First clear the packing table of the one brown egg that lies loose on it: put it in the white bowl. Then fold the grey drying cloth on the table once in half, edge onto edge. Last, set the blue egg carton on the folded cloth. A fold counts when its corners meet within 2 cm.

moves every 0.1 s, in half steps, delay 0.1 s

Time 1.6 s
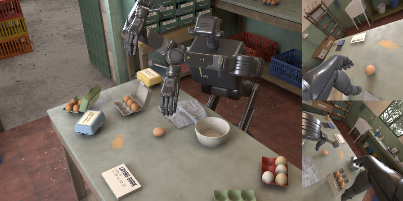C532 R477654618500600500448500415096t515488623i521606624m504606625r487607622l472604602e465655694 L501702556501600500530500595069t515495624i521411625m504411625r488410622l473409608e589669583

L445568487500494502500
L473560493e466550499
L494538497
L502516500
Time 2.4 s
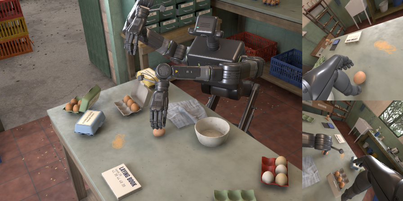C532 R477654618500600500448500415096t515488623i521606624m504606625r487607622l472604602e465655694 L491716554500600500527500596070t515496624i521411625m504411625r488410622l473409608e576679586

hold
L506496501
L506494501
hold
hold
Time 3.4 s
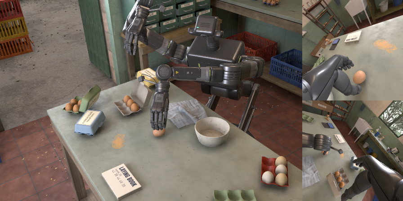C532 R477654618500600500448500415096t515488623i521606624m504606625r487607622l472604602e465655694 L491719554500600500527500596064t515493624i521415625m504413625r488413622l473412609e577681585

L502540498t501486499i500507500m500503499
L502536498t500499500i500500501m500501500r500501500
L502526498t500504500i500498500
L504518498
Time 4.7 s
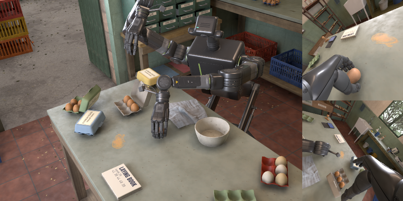C532 R477654618500600500448500415096t515488623i521606624m504606625r487607622l472604602e465655694 L491730553500600500527500596051t515486624i521421625m504420625r488420622l473418610e578687583

Lt500496500i500505500m500505500r500505500l500503500
Lt500496500i500505500m500505500r500505500l500503500
Lt500496500i500505500m500505500r500505500l500503500
Lt500496500i500505500m500505500r500505500l500503500
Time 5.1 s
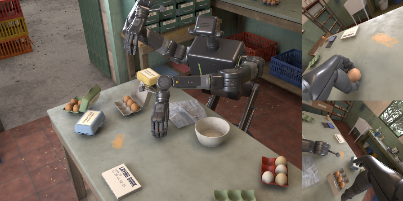C532 R477654618500600500448500415096t515488623i521606624m504606625r487607622l472604602e465655694 L491730553500600500527500596040t515482624i521426625m504426625r488426622l473421610e578687583

Lt500501500i500499500m500505500r500505500l500503500
Lt500497500i500501500m500500499r500505500l500506500
Lt500492499i500504499m500500499l500508500
hold
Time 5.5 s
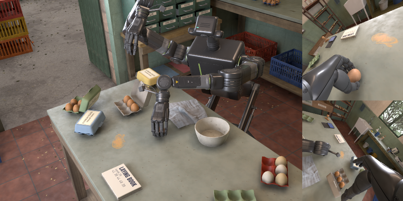C532 R477654618500600500448500415096t515488623i521606624m504606625r487607622l472604602e465655694 L491730553500600500527500596039t515482625i521427625m504430626r488432622l473426610e578687583

Lt500494499m500502500
hold
hold
Lt501494499
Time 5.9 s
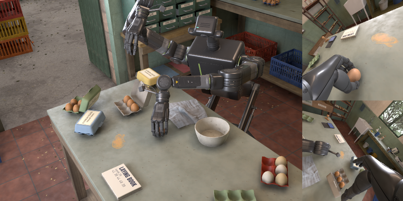C532 R477654618500600500448500415096t515488623i521606624m504606625r487607622l472604602e465655694 L491730553500600500527500596037t515481624i521428625m504429625r488434622l473432610e578687583

hold
hold
Lm500503499
hold
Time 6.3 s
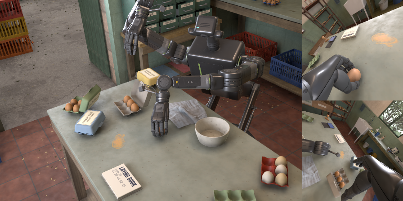C532 R477654618500600500448500415096t515488623i521606624m504606625r487607622l472604602e465655694 L491730553500600500527500596037t515480624i521428625m504429626r488434622l473432610e578687583

hold
Lt500493499
hold
hold
L502488502i500505499
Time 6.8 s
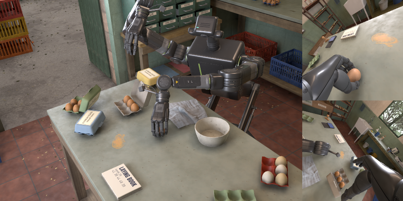C532 R477654618500600500448500415096t515488623i521606624m504606625r487607622l472604602e465655694 L491730553500600500527500596037t515481624i521428625m504429625r488434622l473432610e578687583

L502480502498504500500
L502466502498508500500t501492499e502484504
L504456500500512500500e506480503
L506442499500516500500e508476503
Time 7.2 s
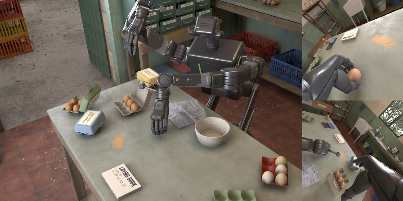C532 R477654618500600500448500415096t515488623i521606624m504606625r487607622l472604602e465655694 L491726553500600499530500595037t515481624i521428625m504429625r488434622l473432610e578685583

L508432499500522502500e514476499
L518426498500530502500e527474491
L532428497500534500500e545478484
L546436494500538500500e556480477
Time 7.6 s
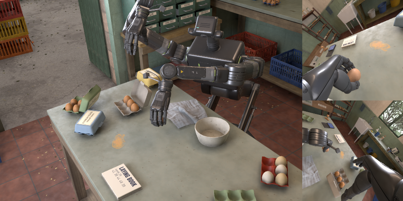C532 R477654618500600500448500415096t515488623i521606624m504606625r487607622l472604602e465655694 L493713552500600500546500589037t515481624i521428625m504429625r488434622l473432610e582679583

L558452492500538500500
L569468491500538500500
L579482490502538500500
L585490488502538500500
